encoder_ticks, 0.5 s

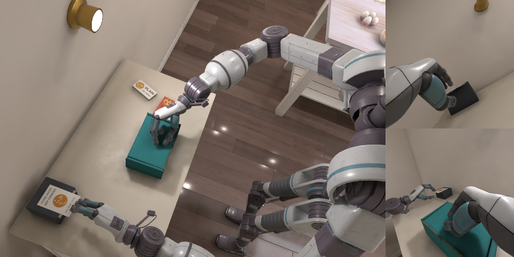R joints 68 40 -82 103 69 -17 41, 625 99 102, -18 70 -69, 87 44 23, 3, tips 25 42 152, 24 77 155, 9 54 93. L joints 13 36 -5 93 -92 -10 127, 757 448 80, 86 3 -51, -51 -1 -86, 32, tips 21 -32 153, 30 -84 155, 6 -84 154. Torso joints 543. Base. Camera 504 646 1112, 2 -55 -84, -92 -34 20
2826,2504,1117,3220,2830,1859,2515,3,25,42,152,24,77,155,9,54,93,2200,2455,1991,3112,1003,1938,3491,32,21,-32,153,30,-84,155,6,-84,154,543,0,0,2048

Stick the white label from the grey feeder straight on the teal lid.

2822,2501,1118,3216,2820,1860,2516,17,10,29,153,24,77,155,9,54,92,2219,2453,1984,3097,1000,1941,3493,22,21,-37,153,30,-78,155,6,-79,154,542,0,0,2048
